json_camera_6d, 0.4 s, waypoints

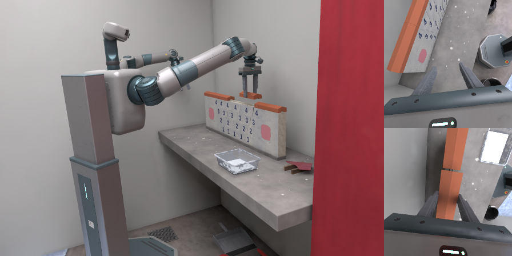R 346 -198 1760, 6 97 25, -91 16 -38, 56. L -50 -284 2129, 36 93 -4, -66 23 -71, 70. Base. Camera 592, -6 -97 -25
{"right": {"position": [0.346, -0.198, 1.760], "rotation": [0.403, 0.206, -0.891, -0.913, 0.156, -0.377], "gripper": 0.056}, "left": {"position": [-0.050, -0.284, 2.129], "rotation": [0.655, -0.287, -0.699, -0.663, 0.226, -0.714], "gripper": 0.070}, "base": [0.000, 0.000, 0.000]}

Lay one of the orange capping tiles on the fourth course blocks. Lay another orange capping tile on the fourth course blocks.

{"right": {"position": [0.350, -0.161, 1.767], "rotation": [0.403, 0.199, -0.893, -0.912, 0.164, -0.375], "gripper": 0.046}, "left": {"position": [-0.051, -0.284, 2.129], "rotation": [0.655, -0.287, -0.699, -0.663, 0.226, -0.714], "gripper": 0.070}, "base": [0.000, 0.000, 0.000]}
